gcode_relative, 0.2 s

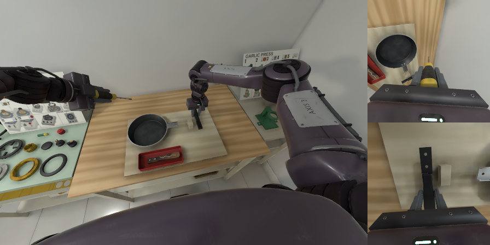R 590 -178 65, 1 0 -100, -4 100 0, 29. L 551 214 307, 58 -41 -71, 77 0 63, 29. Base. Camera 129 -13 632, 58 -12 -80, -19 -98 0

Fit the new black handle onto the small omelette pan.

T1 G91 G1 X-0.5 Y2.2 Z16.5 A0.0 B-0.1 C9.3 S0.0
T2 G91 G1 X-0.3 Y-0.3 Z0.2 A0.0 B0.0 C0.0 S0.0
